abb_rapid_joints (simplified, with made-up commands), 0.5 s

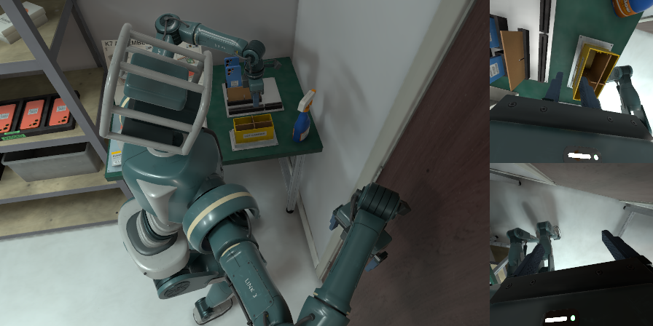R joints 38 108 -14 120 -64 104 -155, 277 -419 994, 0 0 -100, 0 -100 0, 110. L joints 112 51 -108 110 -77 84 32, 431 217 878, 1 -1 -100, -41 -91 0, 32. Torso joints 260. Base. Camera -73 -538 1739, 30 50 -81, 84 -54 -3
T_ROB_R: MoveAbsJ [38.4,108.3,-13.8,120.0,-63.9,104.2,-155.0], v10, fine, tool0;
T_ROB_R: g_MoveTo 110.0;
T_ROB_L: MoveAbsJ [112.4,50.5,-108.3,109.9,-77.2,84.2,32.3], v10, fine, tool0;
T_ROB_L: g_MoveTo 32.1;
Set_torso [259.7];
Set_base [0.0,0.0,0.0];

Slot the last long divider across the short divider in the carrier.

T_ROB_L: MoveAbsJ [110.2,58.6,-108.4,95.9,-79.9,87.5,11.2], v300, fine, tool0;
Set_base [-0.1,-0.1,0.0];
